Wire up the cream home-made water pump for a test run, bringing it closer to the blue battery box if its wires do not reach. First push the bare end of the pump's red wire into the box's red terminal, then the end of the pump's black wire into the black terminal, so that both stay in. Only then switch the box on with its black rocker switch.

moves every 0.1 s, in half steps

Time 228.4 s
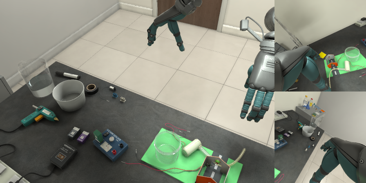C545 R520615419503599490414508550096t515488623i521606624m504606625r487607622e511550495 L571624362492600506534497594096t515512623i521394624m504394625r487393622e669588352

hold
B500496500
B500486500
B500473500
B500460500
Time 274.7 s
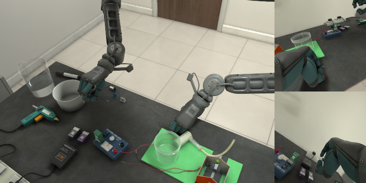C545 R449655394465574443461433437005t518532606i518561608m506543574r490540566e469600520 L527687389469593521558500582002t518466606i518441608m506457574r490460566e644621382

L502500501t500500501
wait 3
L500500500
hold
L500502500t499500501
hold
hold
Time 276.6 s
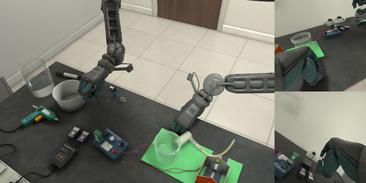C545 R449655394465574443461433437005t518532606i518561608m506543574r490540566e469600520 L527687389469593521558501582000t518460606i519448608m506457574r490460566e644621382

Lt501494496i502508495m500500497
Lt501493496m500500497r500500497
Lm500500497r500500497
Lm500500497
Li497505497m500500497r500500497
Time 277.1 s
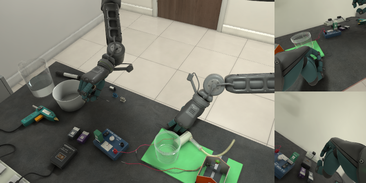C545 R449655394465574443461433437005t518532606i518561608m506543574r490540566e469600520 L527687389469593521558500582000t518460605i523450607m506457569r490460561e644621382

Lt500497499i497502499m500500497
Lr500499498
Li500505497m500499498
Lt502496498i500506496r500499499
Lt502495498
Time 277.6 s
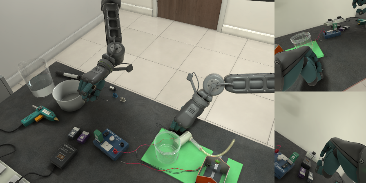C545 R449655394465574443461433436005t518532606i518561608m506543574r490540566e469600520 L527687389469593521558501582000t516460605i519449608m506456566r490458559e644621382

Lt503494498i502507496m500500499r500499499
L504502499
L500498500t502493497i501508495m500500498r500499498
L496492501i497504497
L496484501t501495498m500499498
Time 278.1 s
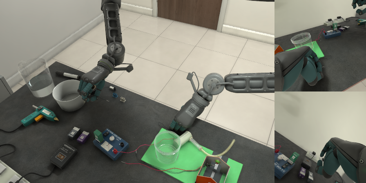C545 R449655394465574443461433436005t518532606i518561608m506543574r490540566e469600520 L527686390469593521558500582000t516459605i519450608m506456564r490457556e644621382

L500482500t502494498
L502482500t502493497i501506496
L500484500i501507495
L498490500
hold
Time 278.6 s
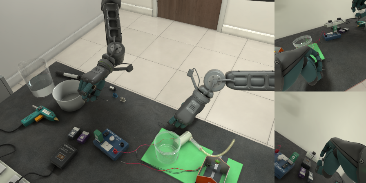C545 R449655394465574443461433437005t518532606i518561608m506543574r490540566e469600520 L527682390469593521558500582000t517459606i523450607m506455563r490457556e644621381

Li498505496m500500499r500499499
Lt501499499i497500499
L502500500500502500500t501500499m500501500
L506500499500506500500t501503500i500497500m500502503r500502503
L510500500500510500500t500506501i499493500m500501506r500501506
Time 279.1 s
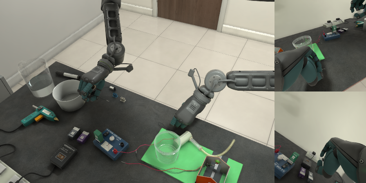C545 R449655394465574443461433436005t518532606i518561608m506543574r490540566e469600520 L527682390470593522559500580000t517460605i520448608m507456563r490457556e645620381

L516500500500516500500t500506501i499492501m500502509r500502507
L519500502502520500500m500501508r500501506
L516500500502518500500i500497500m500500506r500501505
L508500500500510500500r500501503
L504500499500504500500t501500500i500500499r500501502
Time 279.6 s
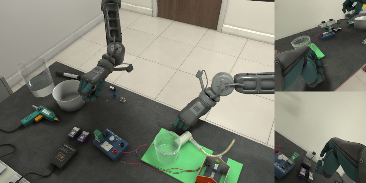C545 R449655394465574443461433437005t518532606i518561608m506543574r490540566e469600520 L531682390473593526570500572003t517466606i519440608m507457574r490459565e649616376

L500500502
hold
hold
L498502500
L494504499
L492506500500502500500
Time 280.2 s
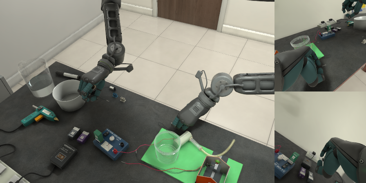C545 R449655394465574443461433436005t518532606i518561608m506543574r490540566e469600520 L531683390473593527570500571002t518466606i519440607m507457574r490460566e648616376

L489506498
L491508498
L492506500
L492506500
L492506500500502500500
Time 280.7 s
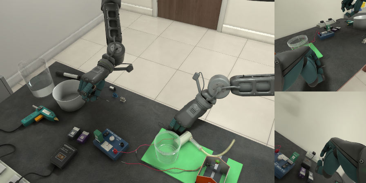C545 R449655394465574443461433436005t518532606i518561608m506543574r490540566e469600520 L528685390474593527571500570002t518466606i519440607m507457574r490460566e646617376

L494506499
L496506499
L496506499e493498496
hold
L498504499
